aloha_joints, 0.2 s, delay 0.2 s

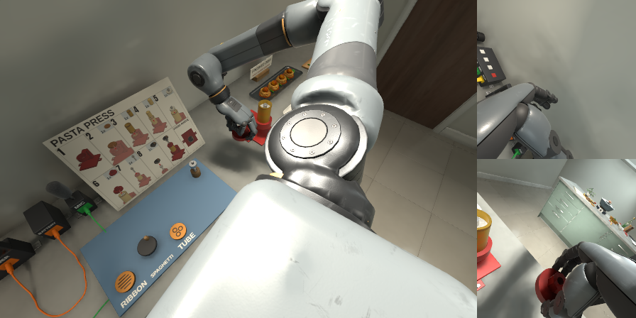R joints 71 99 -99 98 -76 95 2, 342 -444 186, 1 1 -100, -99 -12 -1, 52, tips 17 13 124, 27 82 124, 6 81 124, -13 42 57. L joints -18 51 38 127 -87 47 -94, 475 281 495, 50 -87 4, -82 -45 36, 96, tips 17 13 122, 29 -106 123, 6 -107 125, -18 -107 121. Torso joints 757. Base. Head -56 55. Camera 90 -60 680, 32 -47 -82, -83 -56 0
[-0.317, 0.882, 0.656, 2.224, -1.527, 0.819, -1.640, 1.00, 0.017, 0.013, 0.122, 0.029, -0.106, 0.123, 0.006, -0.107, 0.125, -0.018, -0.107, 0.121, 1.247, 1.727, -1.734, 1.717, -1.334, 1.663, 0.030, 0.54, 0.017, 0.013, 0.124, 0.027, 0.082, 0.124, 0.006, 0.081, 0.124, -0.013, 0.042, 0.057, 0.757, 0.000, 0.000, 0.000, -0.978, 0.964]

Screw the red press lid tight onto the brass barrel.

[-0.317, 0.882, 0.656, 2.224, -1.527, 0.818, -1.640, 1.00, 0.017, 0.013, 0.122, 0.029, -0.106, 0.124, 0.006, -0.107, 0.125, -0.018, -0.107, 0.121, 1.235, 1.827, -1.697, 1.555, -1.449, 1.728, -0.314, 0.39, 0.018, 0.026, 0.123, 0.026, 0.075, 0.124, 0.006, 0.075, 0.123, -0.013, 0.041, 0.057, 0.757, 0.000, 0.000, 0.000, -0.976, 0.963]
